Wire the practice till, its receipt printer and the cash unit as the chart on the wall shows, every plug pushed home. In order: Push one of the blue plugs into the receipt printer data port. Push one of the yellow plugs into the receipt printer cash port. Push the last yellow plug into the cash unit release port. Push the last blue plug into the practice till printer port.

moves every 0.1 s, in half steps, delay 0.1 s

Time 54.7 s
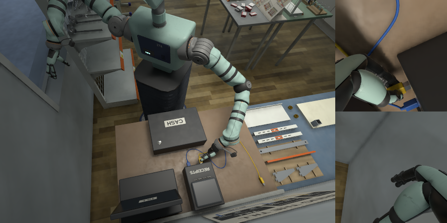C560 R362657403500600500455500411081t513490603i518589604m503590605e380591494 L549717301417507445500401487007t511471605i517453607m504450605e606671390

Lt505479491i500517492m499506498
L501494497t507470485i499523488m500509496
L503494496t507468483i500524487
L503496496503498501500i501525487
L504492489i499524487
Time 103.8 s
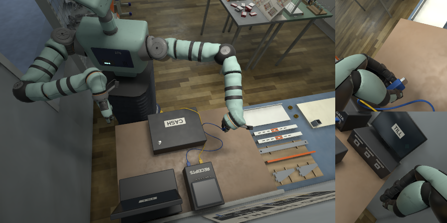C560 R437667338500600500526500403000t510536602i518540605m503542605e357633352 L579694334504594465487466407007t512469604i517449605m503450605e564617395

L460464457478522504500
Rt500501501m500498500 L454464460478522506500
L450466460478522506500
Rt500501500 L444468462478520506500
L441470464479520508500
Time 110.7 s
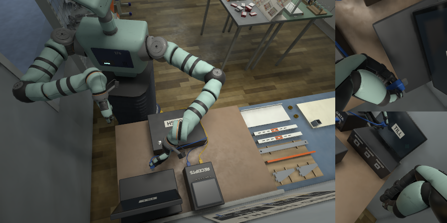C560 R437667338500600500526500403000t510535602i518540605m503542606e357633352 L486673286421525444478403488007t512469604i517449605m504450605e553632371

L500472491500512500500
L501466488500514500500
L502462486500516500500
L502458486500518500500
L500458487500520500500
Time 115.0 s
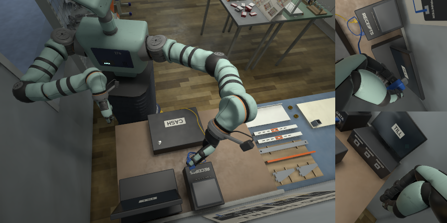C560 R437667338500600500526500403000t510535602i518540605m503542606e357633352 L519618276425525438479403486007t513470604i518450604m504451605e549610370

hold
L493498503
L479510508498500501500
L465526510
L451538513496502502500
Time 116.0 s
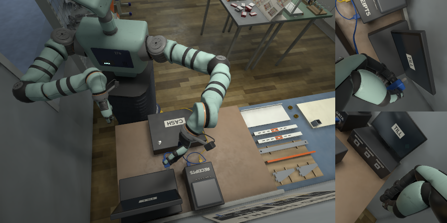C560 R437667338500600500526500403000t510535602i518540605m503542606e357633352 L497637281423519439483402491007t513470604i518450604m504451605e554618373

L429556519496504502500
L429556519497504504500
L429556519495504504500e493526486
L431556518495504503500e489524481
L434560519495504504500
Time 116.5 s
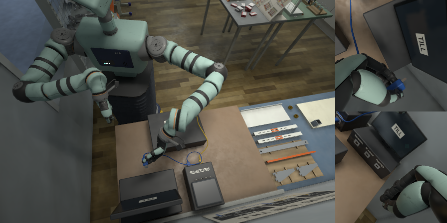C560 R437667338500600500526500403000t510535602i518540605m503542606e357633352 L476655286420513441486401497007t513470604i518450604m504451605e552625370

L438564519495504504500
L446568517495504504500
L452574516495502504500
L462580518495502504500
L470582517493504503500
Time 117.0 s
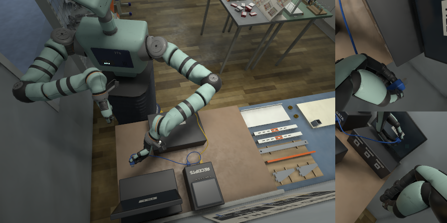C560 R437667337500600500526500403000t510535602i518540605m503542606e357633352 L463674290418508443490400501007t513470604i518450604m504451605e549637366

L479586517493504503500
L485586516495504504500
L489578514495504504500
L492564511495502504500i499507498m500507496
L495548507496502502500
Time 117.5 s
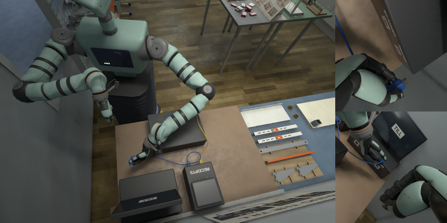C560 R437667338500600500526500403000t510535602i518540605m503542606e357633352 L460696293416501446495400506007t513470604i518450604m504451605e546652367

L496532506
L496516506498500501500
hold
hold
hold
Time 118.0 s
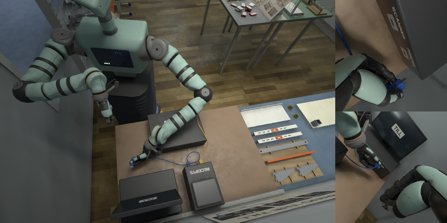C560 R437667338500600500526500403000t510535602i518540605m503542606e357633352 L459701294415500447496400508007t513470604i517449605m503451604e545656368

R511512513500494500500
R526530525500488500500
R536544534500484500500 Lt500486495i500508497
R541552540500482500500
R546556545499480498500
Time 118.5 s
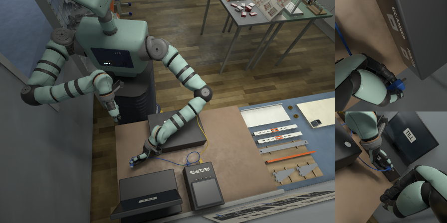C560 R445677344499600500536500407000t510535602i518540605m503542606e363641352 L459701294416500446496400508007t513470604i517450604m503451604e545656367

R549560547499478498500
R548562545500478500500
R549564543502480499500
R546570536501484497500
R542572527499490498500
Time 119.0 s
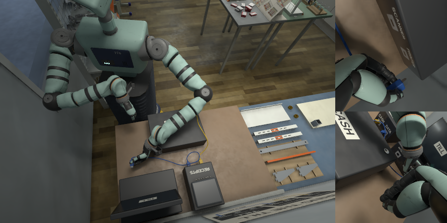C560 R459696355500600500553500415000t510535602i518540605m503542606e374657355 L459701294416500446496400508007t513470604i517450604m503451604e545656367

R533566518499494498500
R525554510
R516540506
R511526504
R513512505
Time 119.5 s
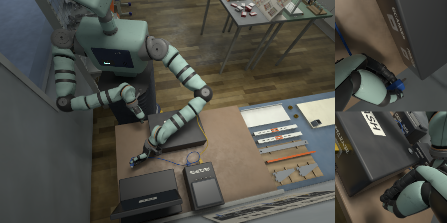C560 R466710357500600500556500417000t510535602i518540605m503542606e380665359 L459701294416500446496400508007t513470604i517450604m503451604e545656367

R520500506500500500500
R525496506
R529496506
R532496507
R540496510
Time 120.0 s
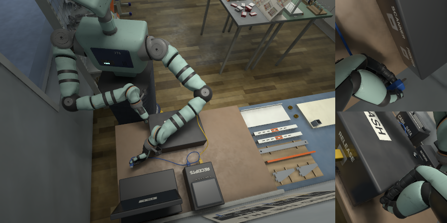C560 R472711358501600500555500417000t508534602i517533602m503542606e387666360 L458701294415500447495400508007t513470604i517450604m503451604e545656367

R548496512
R553494512e543480502
R551494509i502509504e543470497
R538496506t502503499e532474498
R512496501t502503499i503511505e508484494
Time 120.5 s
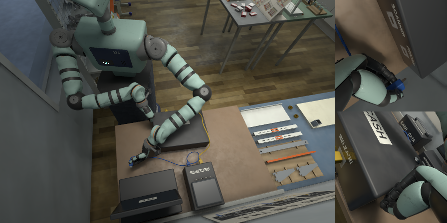C560 R479710359501600500556499417000t507533603i516528599m503542606e394662360 L458701294416500446495400508007t513470604i517450604m503451604e545656368

R486492498
R465478492t501503500i503509504
R449458491 Lt499486495
R444436494
R444424494500502500500
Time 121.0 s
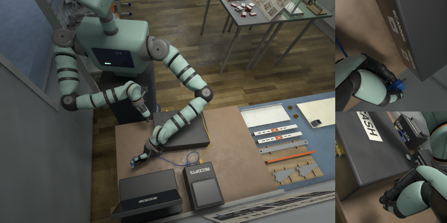C560 R469700357501600500556499417000t508535603i519537604m503543606e385658356 L459701294416500446496400508007t512470604i517450604m503451604e546656367

R446424484501506502500 L497496504
R446430475501512502500
R442434468499516503500i500502501
R439440461499520503500
R438442459500522500500
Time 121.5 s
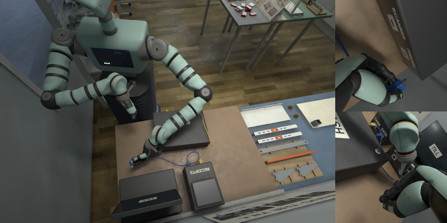C560 R455684350500600500545500411000t508535603i519538604m503543606e372645352 L459701294416500446496400508007t512470604i517450604m503451604e545656367

R438440459500522500500
R439442461501520502500i499500500
R444448462501518502500
R452456470500516500500i500499500
R463464478498512501500
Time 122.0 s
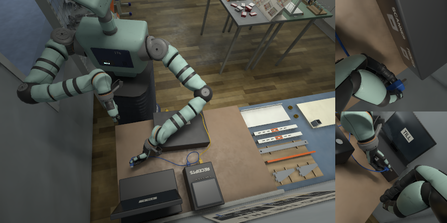C560 R439669339501600500528500404000t508535603i518538604m503543606e359633352 L459701294416500447496400508007t512470604i517450604m503451604e545656368

R479478488
R493492499500502500500
R499496503500502500500
hold
hold
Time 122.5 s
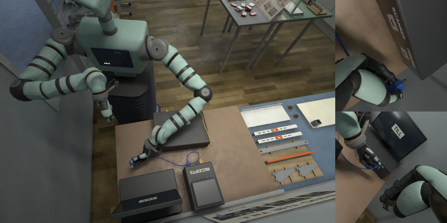C560 R437667338500600500526500403000t508535603i519538604m503543606e357630352 L459701294416500446496400508007t512470604i517450604m503451604e545656368

L500508491502500499500
L504522480
L505534473502502499500t501486495e477502480
L505542473e474508479
L504542480
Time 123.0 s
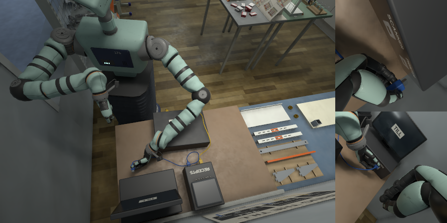C560 R437667338500600500526500403000t508535603i519538604m503543606e357630352 L460709288415501448495400506007t512470604i517450604m503451604e541657364

L502540490
L500528496
L500516500
L501506502
hold
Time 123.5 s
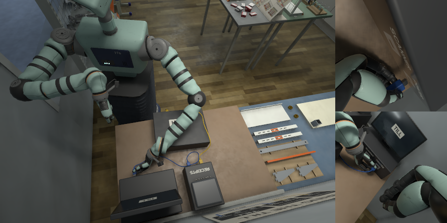C560 R437667338500600500526500403000t508535603i519538604m503543606e357630352 L461717286415501447495400506007t512470604i517450604m503451604e538662364

hold
L497496499498498501500
L498498496496498502500
L498498496497498504500
L498496496
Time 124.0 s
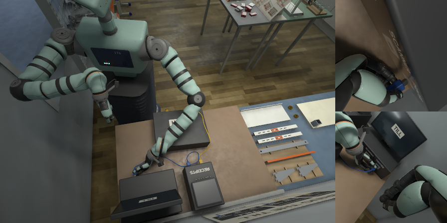C560 R437667338500600500526500403000t508535603i519538604m503543606e357630352 L461717285416498446497400508007t512470604i517450604m503451604e538663364

L498494496501498502500
L499494494501496502500
L500494496501496502500
hold
Lt503486495m500507497
